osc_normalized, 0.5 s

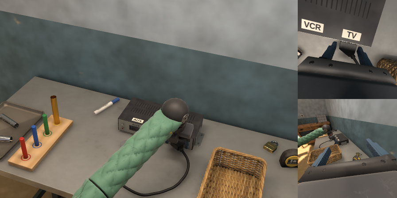R 771 -8 294, 39 92 -7, 91 -38 15, 110. L 809 531 45, 35 0 -94, 0 -100 0, 64. Camera -183 301 976, 76 26 -59, 35 -94 3

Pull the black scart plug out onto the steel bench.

[0.005, -0.002, -0.003, 0.000, 0.000, 0.000, -1.00, -0.027, 0.000, -0.006, -0.005, 0.005, -0.001, 0.33]
